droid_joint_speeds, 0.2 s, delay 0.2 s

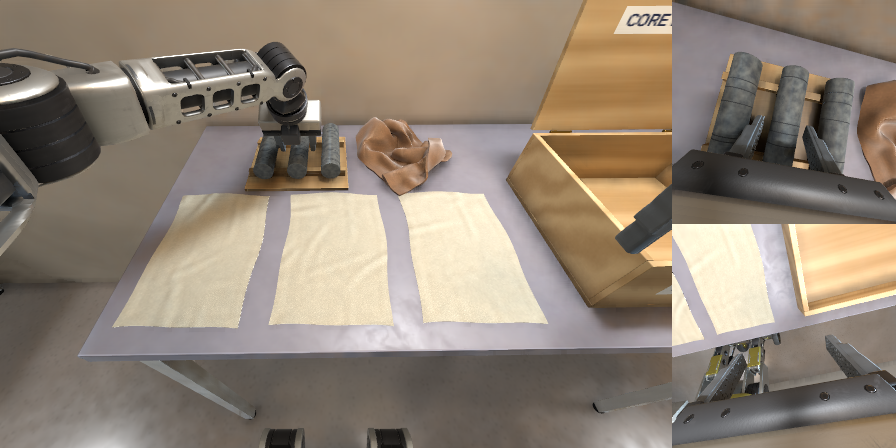R joints 153 87 -125 130 -69 109 -134, 277 -337 199, 0 0 -100, 0 -100 0, 110. L joints 89 14 -97 59 71 -65 53, 655 83 54, 47 1 -88, 1 -100 0, 55. Torso joints 379. Base. Head 0 49. Camera 118 0 400, 66 0 -75, 0 -100 0

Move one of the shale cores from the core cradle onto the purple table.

[0.00, 0.00, 0.00, 0.00, 0.00, 0.00, 0.00, 0.00, -0.07, -0.07, 0.01, -0.17, -0.01, 0.07, -0.08, 0.50, 0.000, 0.000, 0.000, 0.00, 0.00, 0.00]
